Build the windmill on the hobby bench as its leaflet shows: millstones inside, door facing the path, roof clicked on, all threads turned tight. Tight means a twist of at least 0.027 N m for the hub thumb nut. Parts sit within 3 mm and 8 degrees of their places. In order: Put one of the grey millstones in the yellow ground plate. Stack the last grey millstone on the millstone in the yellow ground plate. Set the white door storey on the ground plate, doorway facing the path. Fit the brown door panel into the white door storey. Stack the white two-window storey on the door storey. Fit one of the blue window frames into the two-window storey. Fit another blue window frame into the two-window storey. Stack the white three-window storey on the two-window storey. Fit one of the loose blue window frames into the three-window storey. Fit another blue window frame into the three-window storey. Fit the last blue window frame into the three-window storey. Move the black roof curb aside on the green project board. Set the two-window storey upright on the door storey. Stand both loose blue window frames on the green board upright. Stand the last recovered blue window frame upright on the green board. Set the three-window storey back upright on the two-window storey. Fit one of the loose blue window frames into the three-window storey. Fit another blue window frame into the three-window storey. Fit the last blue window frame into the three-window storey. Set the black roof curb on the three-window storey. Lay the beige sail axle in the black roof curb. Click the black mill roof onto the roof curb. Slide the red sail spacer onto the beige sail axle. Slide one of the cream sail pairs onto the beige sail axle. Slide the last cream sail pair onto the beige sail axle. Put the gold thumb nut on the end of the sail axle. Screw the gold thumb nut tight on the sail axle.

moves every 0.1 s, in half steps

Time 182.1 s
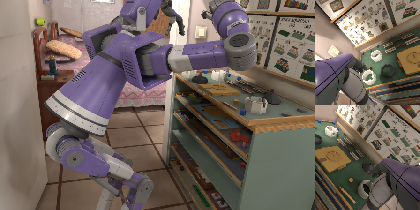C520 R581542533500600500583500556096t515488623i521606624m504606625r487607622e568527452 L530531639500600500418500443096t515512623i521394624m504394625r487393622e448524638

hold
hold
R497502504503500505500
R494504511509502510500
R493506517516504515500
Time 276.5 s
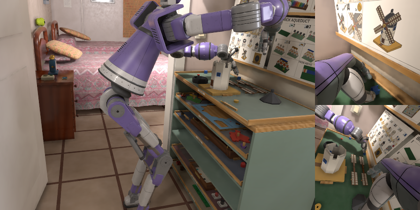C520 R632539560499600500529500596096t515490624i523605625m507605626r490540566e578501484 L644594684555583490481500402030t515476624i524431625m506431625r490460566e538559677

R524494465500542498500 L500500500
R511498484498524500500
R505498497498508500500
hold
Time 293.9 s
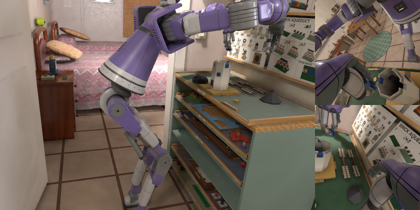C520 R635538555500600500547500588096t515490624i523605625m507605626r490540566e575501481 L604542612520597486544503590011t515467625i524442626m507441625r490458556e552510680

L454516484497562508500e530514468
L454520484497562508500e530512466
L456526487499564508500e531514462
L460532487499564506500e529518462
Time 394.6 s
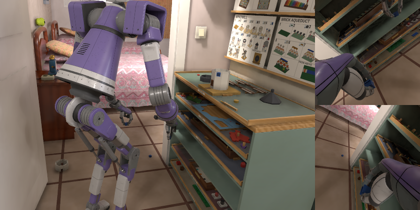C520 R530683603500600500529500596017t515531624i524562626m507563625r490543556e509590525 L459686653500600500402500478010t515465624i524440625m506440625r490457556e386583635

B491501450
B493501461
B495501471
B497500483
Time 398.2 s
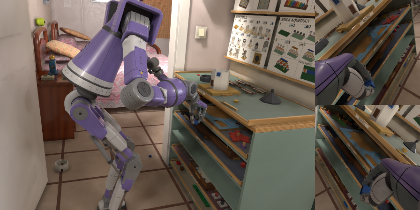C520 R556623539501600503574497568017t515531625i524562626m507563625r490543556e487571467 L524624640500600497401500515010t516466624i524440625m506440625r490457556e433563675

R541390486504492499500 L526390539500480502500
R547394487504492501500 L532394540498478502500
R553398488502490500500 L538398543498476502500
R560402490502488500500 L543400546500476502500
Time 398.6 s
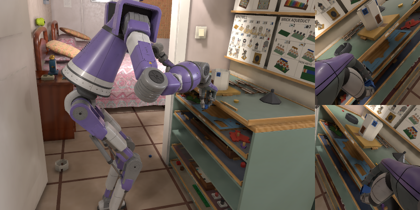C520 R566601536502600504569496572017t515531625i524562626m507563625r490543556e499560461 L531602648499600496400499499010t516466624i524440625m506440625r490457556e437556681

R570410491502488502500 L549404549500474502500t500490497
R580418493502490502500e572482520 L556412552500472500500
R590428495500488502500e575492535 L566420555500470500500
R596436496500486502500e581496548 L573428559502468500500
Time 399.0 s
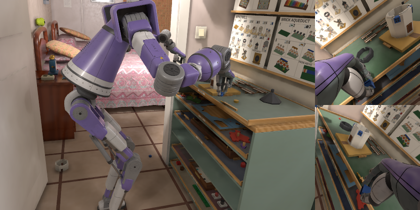C520 R583584535500600505562496578017t515531625i524562626m507563625r490543556e514555464 L543584659499600496402499479010t515466624i524440625m506440625r490457556e449556683

R602450495499488504500 L582444558502468500500
R610460496499488504500 L590458559502466498500
R614472497499486504500 L590480555504464499500
R612484496500486502500t503512497i498492497 L581504548504466499500
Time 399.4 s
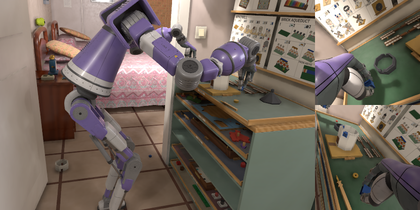C520 R605577534495600505554499584017t515531625i524562626m507563625r490543556e532553477 L561577671500600497411499455010t515466624i524440625m506440625r490457556e469558680

R602502495500488502500 L554530529502476498500
R584520496500490502500 L524546512502486498500
R553536499498494500500 L506536503
R525546498498496498500 L500516502
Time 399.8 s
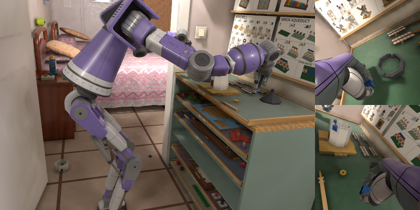C520 R620581533493600504548500588017t516530625i523562625m507562625r490543556e545548491 L566584673501600498415499447010t515466624i524440625m506440625r490457556e475561676

R507534497t500512497i499493498m500497499
hold
R500502500
hold
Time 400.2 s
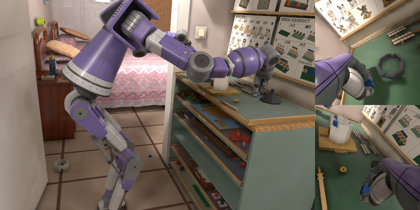C520 R620584533494600504548499588017t515530625i523562625m507563625r490543556e544549492 L566584673501600498415500447010t515466624i524440625m506440625r490457556e475561676

R500504500 L500504500
R500522498 L500522500
R498544498 L498544500
R498560500 L498560500500498500500
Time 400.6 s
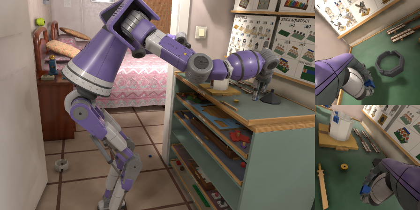C520 R620589533494600504548499588017t515530625i523562625m507563625r490543556e544551493 L566588673501600498415500447010t515466624i524440625m506440625r490457556e474562675

R498564500 L498564500e485516493
R498554498500502500500 L498554500
R500540498 L498538500
R500526500 L498526500
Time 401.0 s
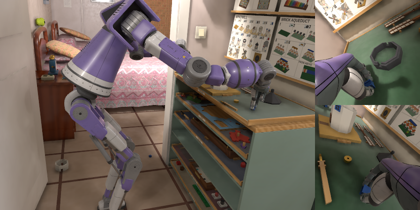C520 R620601532494600504549499587017t515530625i523562625m507563625r490543556e542555494 L566600673501600498415500447010t515466624i524440625m506440625r490457556e471565674

R500518502 L500518500
hold
hold
hold
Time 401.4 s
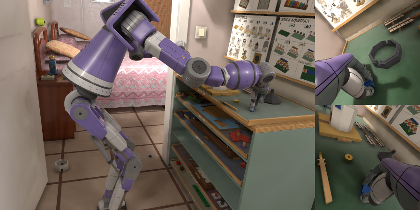C520 R620602533494600504549499587017t515530625i523562625m507562625r490543556e542555495 L566602674501600498415500447010t515466624i524440625m506440625r490457556e471566673

Rt500506499i500496499m500498500 Lt500495499i500503499m500502499
Rt500499500i500499500m500499500 L500500500500502500500t499500500i500501500m500501500
Ri500501500m500501500 Lt500501500i500499500m500499500
R500498498t500499500i500502500m500502500 L500498500500500500500t500501500i500498500m500498500
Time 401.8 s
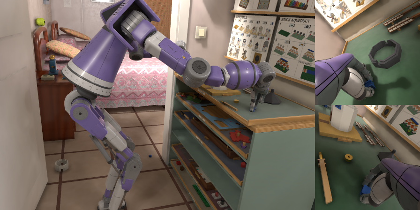C520 R620602532494600504549499587020t515528625i523563626m507563625r490543556e542555495 L566602674501600498415500447013t515468625i524439625m506439625r490457556e470566674

R500482498t500499500i500503500m500503500 L500480500t500501500i500497500m500497500
R500464500502502502500t500498500i500503500m500503500 L500464500498498500500t500502500i500497500m500497500
R500464500508516503500t500494500i500506500m500506500r500498504 L500464502485500491500t500507500i500494500m500494500r500501504
R500478498515530505500r500499505 L497474506471500481500r500502506
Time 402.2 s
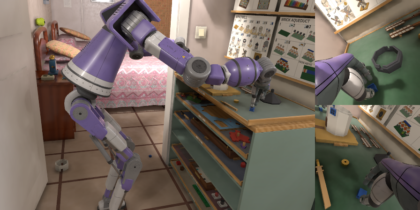C520 R620596532493599508555497583028t515525625i523568626m507568625r490542558e542554493 L566596673505600491415500447022t515471625i524434625m506434625r490458558e470564675

R499490496521544506500r500499506 L494486509460500475500r500503507
R499494494527552509500r500499506 L494490509452500470500r500501505
R499498494529554509500m499501500r500499505 L494494511449500467500m501500500r500501504
R501498494529554509500 L494496511449500467500
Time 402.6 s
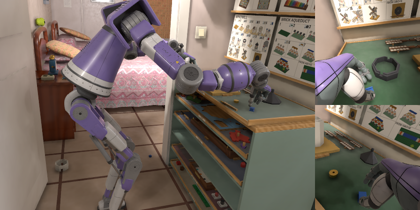C520 R620595532494596527579489561033t515522625i523570626m507570625r490541564e534560487 L565593674523590463415500447027t515475625i524432625m506432625r490460564e460565676

R499498496527554509500 L496498510454500470500
R499498496527556509500 L497500508460500473500
R497498495527554507500r500499501 L499502504474500484500
R496498497527554507500 L500502502
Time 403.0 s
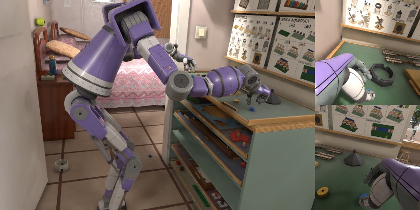C520 R620594532505588548597485518033t515522625i523570626m506571625r490540566e525566482 L565592675537571440415500448027t515475625i524432625m507432625r490460566e454568674

R496500497529554509500
R496500497529554509500
R496502499529556509500
R496500499527556509500
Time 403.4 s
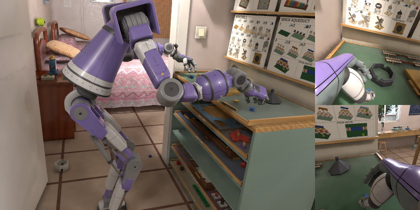C520 R620593532521577560597492476033t515522625i523570626m506571625r490540566e517574484 L565592675537571440415500447027t515475625i524432625m507432625r490460566e454569674

R496500499525550508500
R496502499521542508500
R498502500513526504500
hold
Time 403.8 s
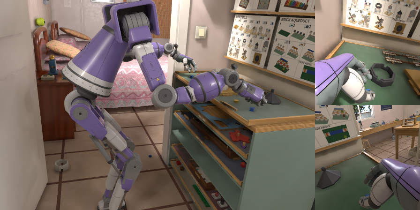C520 R620593531534570563588500453033t515522625i523570626m506571625r490540566e512582493 L565593675537571440415500447027t515475625i524432625m507432625r490460566e454569674

hold
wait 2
R500502502
hold
R500500502
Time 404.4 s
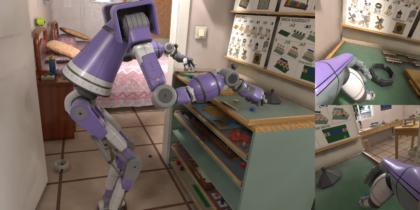C520 R620593532534570562588500453033t515522625i523570626m506571625r490540566e512582493 L565592675537571440415500447027t515475625i524432625m507432625r490460566e454569674

R500500502
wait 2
Li500499500
Lt500504501i499494502m499503498
Lt500515502i497482503m498516486
